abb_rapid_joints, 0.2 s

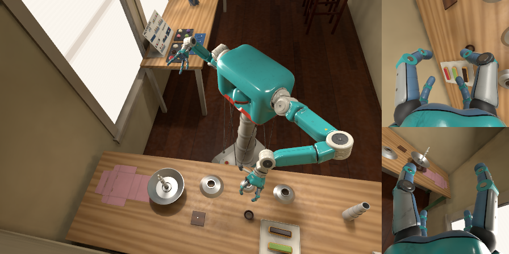R joints -19 34 66 140 -71 75 -111, 272 -424 447, 85 51 -17, 51 -86 -2, 126, tips 0 -73 123, 72 0 123, 0 72 123, -72 0 123. L joints 37 102 -42 125 -113 59 -64, 439 470 323, 54 15 -83, -27 -90 -33, 72, tips 0 44 123, 40 0 123, 0 -41 123, -41 0 123. Torso joints 585. Base. Camera 739 695 1456, -21 -53 -82, -82 55 -15
T_ROB_R: MoveAbsJ [-18.7,33.5,66.1,140.0,-71.1,75.2,-111.2], vmax, fine, tool0;
T_ROB_R: g_MoveTo 126.1;
T_ROB_R: Set_thumb [0.0,-72.6,123.2];
T_ROB_R: Set_index [72.4,0.0,123.3];
T_ROB_R: Set_middle [0.0,72.4,123.3];
T_ROB_R: Set_ring [-72.4,0.0,123.3];
T_ROB_L: MoveAbsJ [37.5,102.0,-41.9,124.6,-112.6,59.4,-63.7], vmax, fine, tool0;
T_ROB_L: g_MoveTo 71.7;
T_ROB_L: Set_thumb [0.0,44.4,123.0];
T_ROB_L: Set_index [40.3,0.0,122.7];
T_ROB_L: Set_middle [0.0,-40.7,122.9];
T_ROB_L: Set_ring [-40.9,0.0,122.7];
Set_torso [585.5];
Set_base [0.0,0.0,0.0];

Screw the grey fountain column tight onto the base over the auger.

T_ROB_L: MoveAbsJ [33.1,108.3,-42.6,119.5,-107.4,51.4,-55.8], vmax, fine, tool0;
T_ROB_L: g_MoveTo 62.8;
T_ROB_L: Set_thumb [0.0,37.9,122.5];
T_ROB_L: Set_index [32.6,0.0,121.8];
T_ROB_L: Set_middle [0.0,-33.0,121.9];
T_ROB_L: Set_ring [-33.1,0.0,121.8];
